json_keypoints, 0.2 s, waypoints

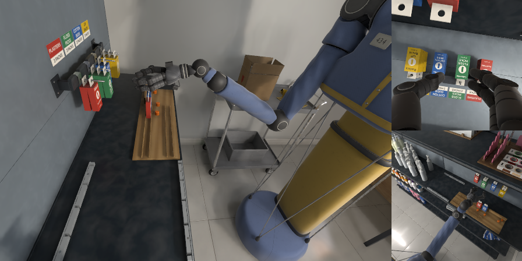R 969 -325 230, 96 -13 -26, 11 99 -8, 54, tips 0 -39 177, 15 38 178, -15 37 178. Base. Camera 974 444 583, -29 -73 -63, -96 25 14
{"arm": {"points": [853.9, -309.7, 260.8, 964.5, -361.9, 232.9, 972.8, -289.1, 226.6], "thumb": [0.0, -38.6, 176.8], "index": [15.2, 37.9, 178.4], "middle": [-15.2, 37.0, 178.1]}, "base": [0.0, 0.0, 0.000]}

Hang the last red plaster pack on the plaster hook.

{"arm": {"points": [810.0, -320.0, 231.0, 921.1, -370.8, 202.6, 928.7, -298.3, 196.9], "thumb": [0.0, -38.6, 176.7], "index": [15.2, 38.6, 178.4], "middle": [-15.2, 36.4, 178.0]}, "base": [0.2, -0.2, 0.000]}
